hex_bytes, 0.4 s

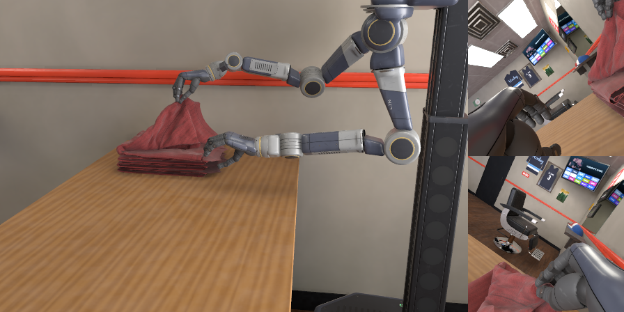R -197 271 1677, -46 87 -18, -88 -47 -2, 0, tips 15 41 125, 23 51 126, 2 49 125, -12 47 122, -27 48 109. L -59 403 1368, -73 67 14, 66 74 -12, 39, tips 15 -20 124, 21 -74 125, 4 -74 125, -12 -75 122, -27 -76 109. Base. Camera 1309, 0 28 96, 100 0 0

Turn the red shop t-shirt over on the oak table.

800800800800800800FFF800800800800800800800800800800800800800800800AE781590F8377A97B597D800800800800800800800800800800800800800800800800800800
